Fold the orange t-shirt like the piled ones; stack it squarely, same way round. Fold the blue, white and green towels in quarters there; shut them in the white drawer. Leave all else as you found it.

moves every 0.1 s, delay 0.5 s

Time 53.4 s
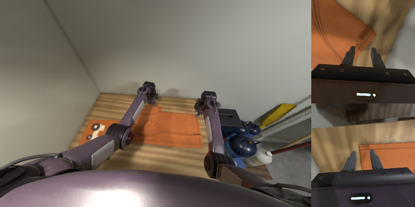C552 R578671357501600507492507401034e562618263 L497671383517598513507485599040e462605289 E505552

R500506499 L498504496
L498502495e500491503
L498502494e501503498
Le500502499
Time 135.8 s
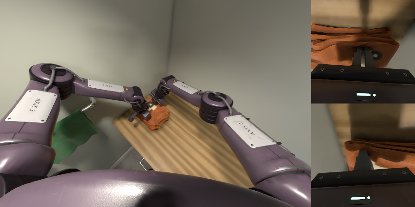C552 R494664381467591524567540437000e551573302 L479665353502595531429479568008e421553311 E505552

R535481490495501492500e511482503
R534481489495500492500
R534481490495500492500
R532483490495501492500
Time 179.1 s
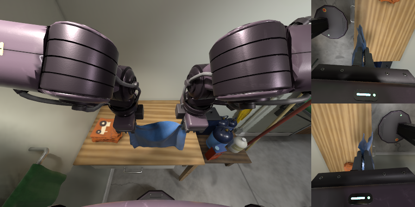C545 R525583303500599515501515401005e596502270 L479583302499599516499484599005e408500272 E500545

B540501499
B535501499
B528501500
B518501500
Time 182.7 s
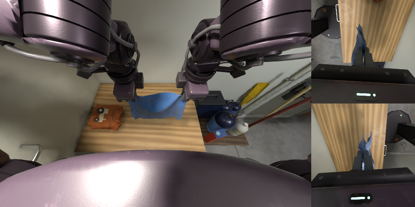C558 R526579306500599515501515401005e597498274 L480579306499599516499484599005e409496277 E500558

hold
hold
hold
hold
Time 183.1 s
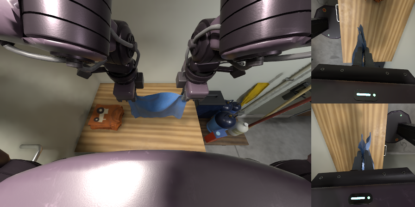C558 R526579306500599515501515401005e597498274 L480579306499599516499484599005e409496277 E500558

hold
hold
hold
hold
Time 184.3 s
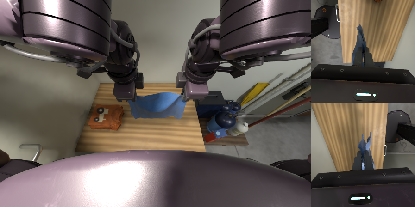C558 R526579306500599515501515401005e597498274 L480579306499599516499484599005e409496277 E500558

hold
hold
R502501505501502500500 L502501508500502500500
R505503511501504500500 L505503517501504500500
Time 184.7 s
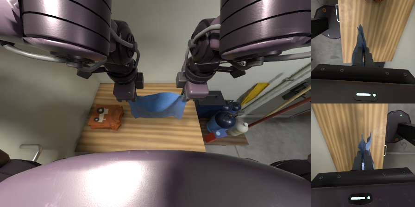C558 R526579306500599515501515401005e597498274 L480579306499599516499484599005e409496277 E500558

R507505515501506500500e496498501 L507505522501505500500
R507506516501506500500e494494497 L507506525501506500500
R507506516502506500500e495497500 L507506525501506500500
R507506516502506500500 L507507525502506500500
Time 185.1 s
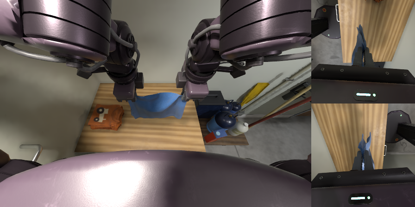C558 R526579307500599515500515401005e597498274 L480579307499599516500484599005e409496277 E500558

R507508516502506500500 L508508525502507500500
R508510517501507500500 L509509527502507499500
R508511518501507500500 L510511529502507499500e514505512
R508512518502507500500 L510512529502507499500
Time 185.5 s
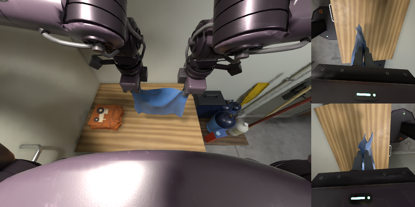C558 R529582314502599516493517402005e595497274 L482582317501599516507484598005e412497281 E500558

R508513517502507499500 L510513529502507500500
R508515517502507499500 L510515528502507500500
R507516517502508500500 L511516528503508499500
R508517517502508500500 L511517528503508499500
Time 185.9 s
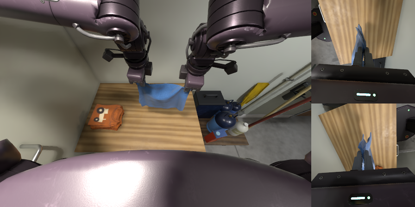C558 R532586322503598518483518403005e595499277 L486586330503598518517482597005e417499286 E500558

R508518516503508499500 L511518527502508499500e518512514
R507520516503508499500 L512520527502508499500e519513514
R507521515502508500500 L512521526503508499500e518516514
R508522514502507500500 L512522525503507499500e518518514
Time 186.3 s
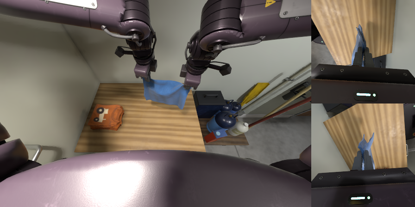C558 R536593330506598520473521406005e593501281 L491593343505598520527480594005e424502292 E500558

R508523512503508499500 L513523523502507499500e518519513
R507523511503508499500 L513523522503508498500e517520512
R507524511503508499500 L513524521503508498500
R507526510503508499500e496521516 L513526521503508498500e516529513
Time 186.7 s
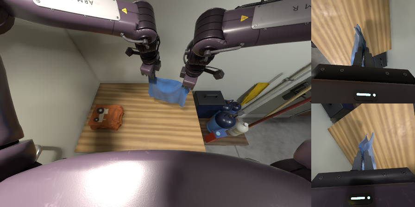C558 R540603339510597522461524411005e591507288 L497603358509597522539476589005e434509299 E500558

R508529509503508498500e497527517 L515529520503509498500e516534514
R509532509503509498500e498532517 L516533520503509498500e516539512
R508535508503508498500e497533516 L515535518504508498500e517540510
R507537506503507498500e497535515 L513536514503507498500e517538507
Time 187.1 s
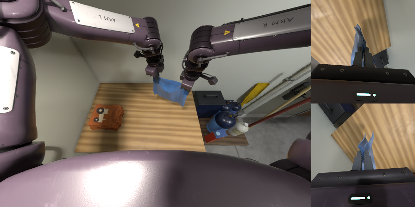C558 R543613344513596524453527416005e589510292 L502613367513596523547473584005e439515303 E500558

R503537502502505499500e495531513 L509536508502505498500e513538504
R500537498e495532510 L503538501502503499500e509536504
R494537493501501500500e495534509 L495538493
R489537487 L488537486
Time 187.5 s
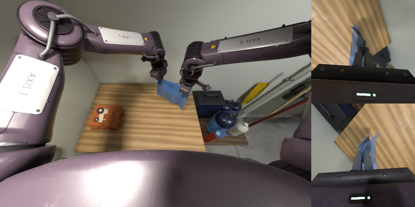C558 R547627349519595525443531424005e589521298 L510627377519595525557469576005e446529308 E500558

R485533482501501499500 L484534482501500499500e482525501
R482529480502501499500 L482529480502500498500
R480525477503500498500 L479525477503500498500
R479522475504500497500 L479522475504500497500
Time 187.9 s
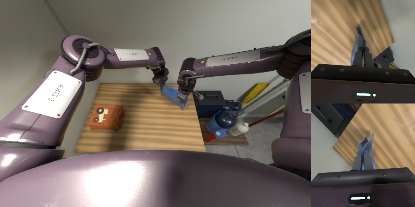C558 R548644350522594526440534428005e587535303 L513644380522594526561466572005e451544310 E500558

R479521474505500496500 L479521473504500496500e465517495
R479520474505500496500 L479520474504501496500e466518493
R479520476504500496500 L479521476504501496500
R481520478504500497500 L481521477504500496500e473517490
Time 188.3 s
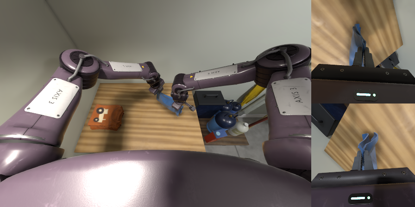C558 R542659342523593527439536429005e582547307 L506659373523593528560464571005e443553311 E500558

R483520478504500497500 L482520478504500497500e474521488
R483520478504500497500 L483519479504500497500e477519488
R484519479504500497500 L484519480504500497500e480520487
R485519480503500497500 L485519480503500497500e480520485
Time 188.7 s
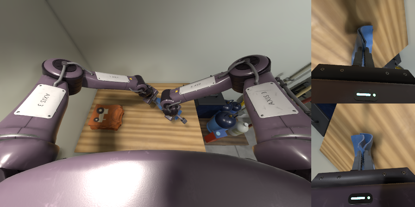C558 R533669332528590533442544431005e571556310 L497669362528590533558457569005e428558309 E500558

R485518482503500498500 L486518481503500497500
R487517483503500498500 L486518482503500497500e486516487
R488517483503500498500 L487517484503500498500e487518485
R488516484503500498500 L489516485503500498500e490516487
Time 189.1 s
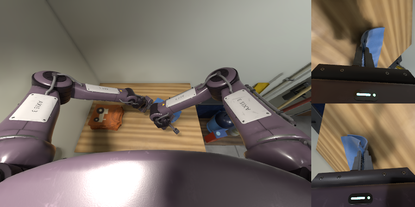C558 R524679321533586539444551434005e554569309 L489679352532586539556450566005e414568302 E500558

R489515486503500498500 L490515486503500498500e493512490
R491515487e490522486 L490514486502500498500e493513488
R491513488502500499500e497523485 L491513487502500498500e492514486
R493511489502500499500e497521485 L492512489502500499500e495512489
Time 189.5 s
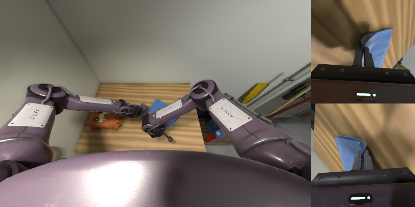C558 R519686315535584541446554436005e546577306 L483686345535584541554446564005e408573298 E500558

R496507493 L496507493e499507495
R500502497
hold
hold
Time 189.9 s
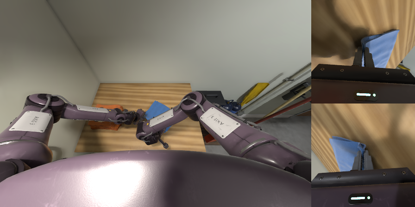C558 R514694309537582544447558438005e539586300 L478693339537582544552442563005e404579292 E500558

hold
hold
R502500500 L501499500
R503500500 L502499500
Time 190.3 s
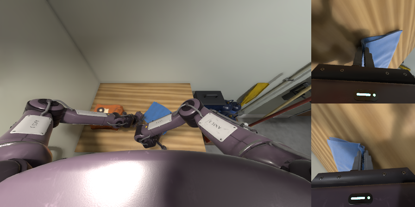C558 R512696307538581545448559438005e538592296 L476696337538581545552441562005e402582289 E500558

hold
L502499500
hold
hold
hold
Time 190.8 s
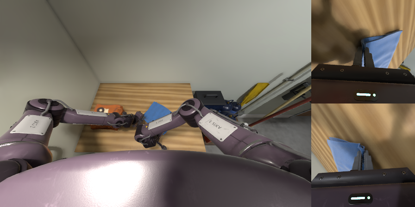C558 R512696307538581545448559438005e538592296 L476696337538581545552441562005e402582290 E500558

R501498499500500499511 L501497499500500500511
R501497499500500500515 L501496499500500500515
R501497499 L501496499
R500496499500500500517 L500496499501500500517
R498493496499500501500 L498493496499500501500
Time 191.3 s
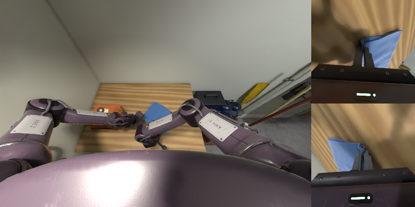C558 R512696307538581545448559438005e538592296 L477696337538581545552441562005e403583290 E500558

R495490493498500502506 L495490493497500502506
R495485490495500504500 L493484492495500505500
R497481489492500507503 L491481492493500507503
R505483495494497506500 L494483496494497505500
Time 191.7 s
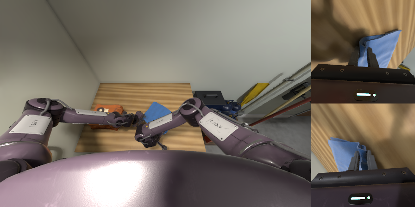C558 R512695307538581545448558438022e538591296 L477695337538581545552441562022e402582290 E500558

R512488502496494503503 L497488499496494503503
R516489506497492502500 L498489500496492503500
R517489508496490502504 L498489500496490503504
R519488509496489503500 L497487500496489503500
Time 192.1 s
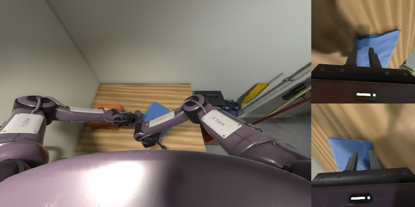C558 R510689304532587538444550434031e544587301 L474689335532586539556450566031e398576290 E500558

R521487511495488503503 L497487499495488503503
R522487514495487503500e539468507 L497487498495487503500e506496506
R522488516494486503503e539468503 L497487497494486503503e507496507
R522488517493486502500e545476495 L496488496494486503500e507498507
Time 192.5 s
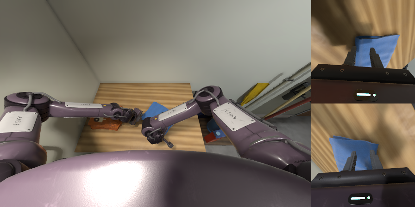C558 R515684305525590537450544426038e552582304 L472684335525590537550456574038e397574290 E500558

R521488519493485502500e545482489 L497489495493485502500
R519490522494485502500e541486487 L498490494493485502500
R518491524494485502504e533488487 L499491492493485502504
R517492525493484502500 L499492491492485501500
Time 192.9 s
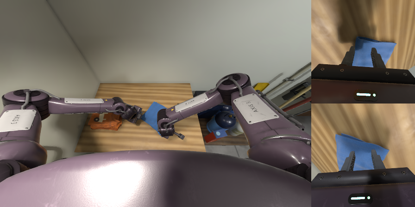C558 R524679311514593533463536414044e568571308 L470679334515593534537463585044e398572291 E500558

R514492526493484502500 L500493492492485500500
R512493525492485501500 L500494492493485499500
R511494525493486501500 L501494491493486498500
R508494525493486501500 L502495490493487497500
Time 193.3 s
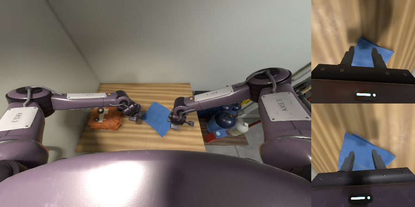C558 R532674321505597526483526405048e587562304 L468674332505596526517474595048e400571294 E500558

R507495524493487501500 L504496491494488497500
R505496523494488501500 L504497492495489497500
R504497520495489501503 L504497492495489497503
R503497517495491501500 L504497493495490497500
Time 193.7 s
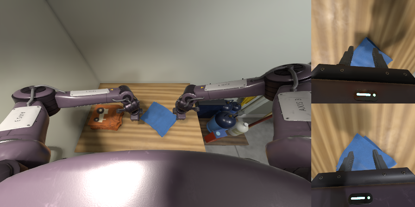C558 R538671333498599514506515401048e594556301 L468671329501599515494485599048e403572295 E500558

R501498514496492500500 L503498494496492497500
R500499508498495500500 L502499496
hold
R501499498
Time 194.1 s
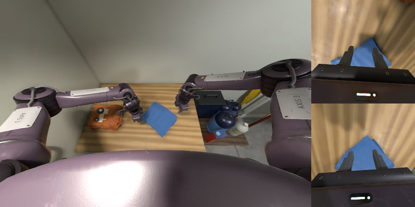C558 R541670344494600503525505403048e591554303 L470670325504600507475494597048e403574295 E500558

hold
hold
hold
hold
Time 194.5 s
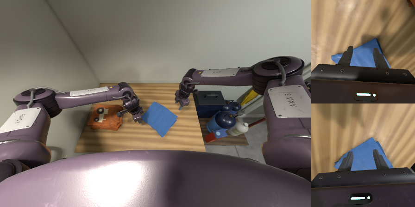C558 R542669349493600498534500406051e586554305 L471669323506600502466500594051e403575294 E500558

hold
hold
R499500498 L499500498
hold
hold
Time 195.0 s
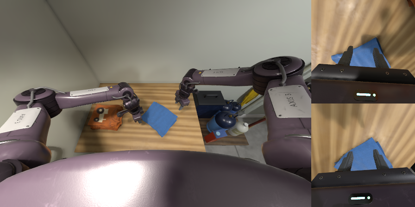C558 R542669349493600498534500406051e586554305 L471669324506600502466500594051e403575294 E500558

hold
R500500493500496500494 L509500497500496500492
R500501487500492500487 L519500494501491499483
R501502485500489500500 L525500492501489499500
R501504484500488500480 L527501491500489500474
R500506482500488500500e503505498 L528504490500488500500e523509509
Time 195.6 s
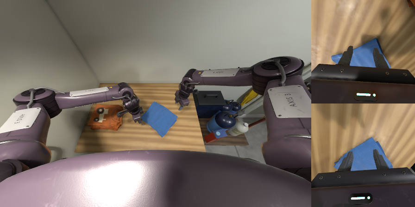C558 R541670349493600498534500406051e586554306 L471669323506600502467500594051e403575294 E500558

R500507482499487500474e505509497 L529505490501487499484e523509507
R500509482499487500500 L529507490501488499500
R499511482500488501468 L529509490501488499493
R499513483500489501500e502510498 L527511490501489499500
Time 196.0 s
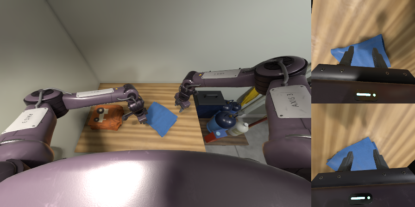C558 R542671344494600497546500411051e587553305 L479670321507600504454500589039e407577295 E500558

R500514485500490500489e502515497 L525512490500490499500
R500516487500491500500 L523514491500491499500
R499517489500493500500 L521515492501493500491
R498517491500495500500 L518516492501495500500
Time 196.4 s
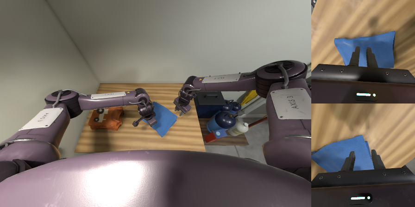C558 R541675336494600495563500422033e589556304 L492673317507600506438500579010e416582298 E500558

R499516494500497500500e494515500 L515516493500496499500
R499517495500498500500e497519497 L512516493
R499518496 L510517494501499500500
R499518497 L508519495
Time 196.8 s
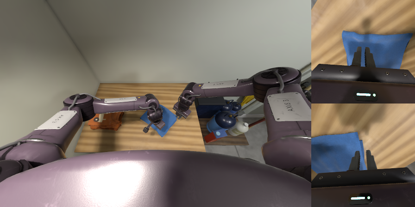C558 R541681331494600494573500432015e590560303 L503679314507600507427500568001e427588299 E500558

R499518499 L506522495
R499517499e492516498 L504521496
R499514499e495517496 L502518497
R499508498e497511497 L500511498
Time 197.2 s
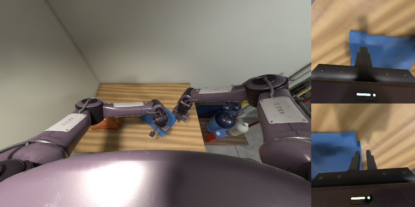C558 R541689328494600493577500436015e589566302 L510686311507599508424500565000e434593297 E500558

hold
hold
hold
R501502497 L499501499
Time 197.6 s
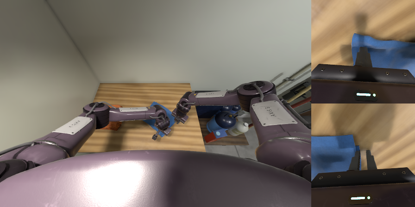C558 R541698328494600493577500436015e586575301 L513697310506599508424499565000e440597294 E500558

R501501497 L499500499
R502502497
R502503496
L498501497
L496501495
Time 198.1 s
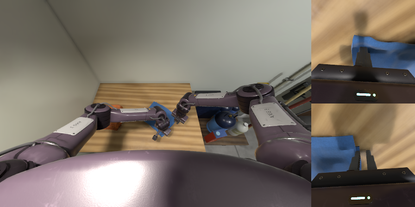C558 R541698329494600494576501436015e586575301 L513698310506599509424499565000e440597295 E500558

L495501493
L495501493
L495501493499500500500
R502503497 L494501493
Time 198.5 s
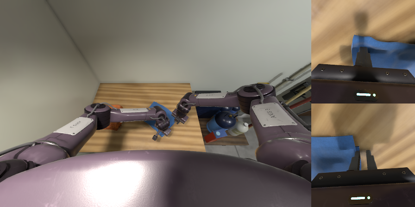C558 R541698328494600494577501436016e587575301 L513697310507599509424499565000e440597294 E500558

L494501493e497498501
L494501492
L494501493
L494501493
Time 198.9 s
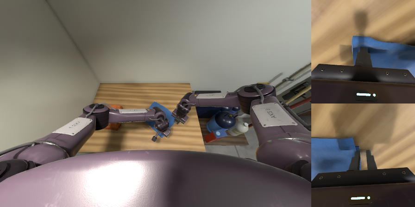C558 R541698328493600494577501436016e587575301 L512697308507599509424500564000e438598294 E500558

R502503497 L494501492
L494501492
hold
hold
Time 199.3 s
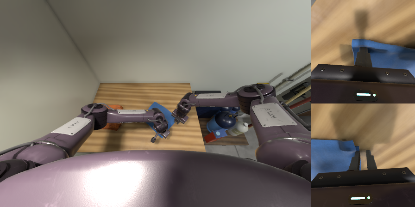C558 R541698328493600494577501436015e587575301 L511698306507599509423500564000e437597294 E500558

hold
R502495498 L496495497499500501510
R502486498499501499505 L496489497
R500481500 L497485499
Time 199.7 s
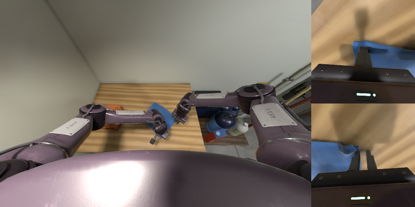C558 R541698328493600494577501436015e587575301 L510697304507599509423500564000e435598294 E500558

R497479500500500499511 L498483501500501500518
R495482503 L497484504
R490485508500500500511 L494486507500500500513
R483487514500500500500 L489487510
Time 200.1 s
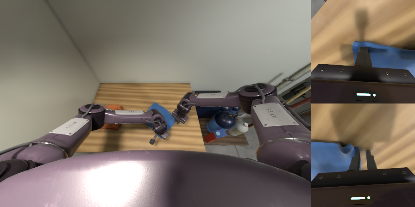C558 R541697328494600494577501436015e587574300 L509696304507599508423500564000e435597293 E500558

R479489520501500499509 L484488513499500501512
R476490524 L481490516e490488507
R474491525500500500506 L480492517499500501508
R475494523501500500500 L481494516499500501500
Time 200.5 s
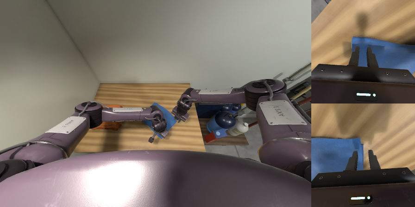C558 R540689329494600493576500435033e589570301 L508689305507599508424500565025e432595295 E500558

R478497521501500499504 L483496514499500501504
R481500518501500499500 L486499513499500501500
R484503516 L488503512499500501500
R487505513501500499500 L490505509
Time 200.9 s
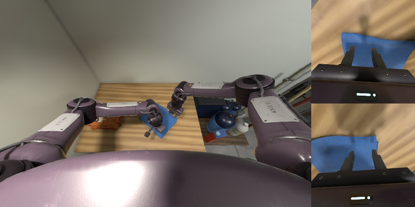C558 R531684339495600494576500435049e582569305 L501684312506600507424500565049e428591297 E500558

R490504510 L492505507499500501500
R494502505 L495503504
R499500500501500500503
hold
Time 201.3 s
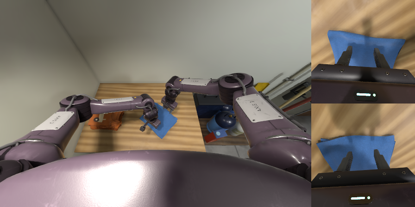C558 R522684348496600495576500435054e569570308 L495683318504600505424500565054e424588297 E500558

hold
hold
R500500499 L500500499
hold
